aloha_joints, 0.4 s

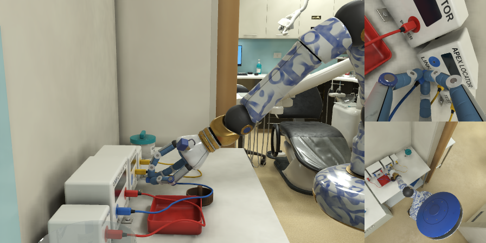R joints -62 42 -42 112 -8 -19 98, 638 258 956, 81 18 -56, 46 -78 42, 6, tips 0 -14 146, 5 2 145, -12 7 146. Torso joints 526. Base. Camera 384 1070 1269, 21 -96 -20, -98 -22 0
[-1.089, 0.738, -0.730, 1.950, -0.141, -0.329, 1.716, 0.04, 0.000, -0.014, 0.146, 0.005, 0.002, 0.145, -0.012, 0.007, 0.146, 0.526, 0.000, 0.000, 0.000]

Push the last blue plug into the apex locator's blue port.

[-0.992, 0.720, -0.643, 1.872, -0.210, -0.246, 1.731, 0.00, -0.001, -0.008, 0.143, 0.005, 0.002, 0.145, -0.006, 0.000, 0.142, 0.526, 0.000, 0.000, 0.000]
